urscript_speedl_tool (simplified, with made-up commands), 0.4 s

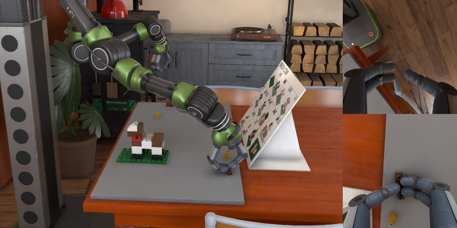R 171 591 1194, 7 100 1, -98 7 -16, 0, tips 0 -8 129, 12 10 130, -12 9 131. L -49 490 2074, 0 100 0, 57 0 82, 16, tips 0 17 129, 12 -16 131, -12 -16 131. Base. Camera 610, 0 33 95, 100 0 0

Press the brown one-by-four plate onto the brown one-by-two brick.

right: speedl(in_tool([-0.005, 0.009, -0.036, 0.00, 0.00, 0.01]), a=5)
right: rq_move(255)
right: set_thumb([0.000, 0.006, -0.004])
right: set_index([0.000, -0.002, -0.001])
right: set_middle([0.000, -0.002, -0.002])
left: speedl(in_tool([0.000, 0.000, 0.000, 0.00, 0.00, 0.00]), a=5)
left: rq_move(223)
left: set_thumb([0.000, 0.000, 0.000])
left: set_index([0.000, 0.000, 0.000])
left: set_middle([0.000, 0.000, 0.000])
set_base([0.000, 0.000, 0.000])
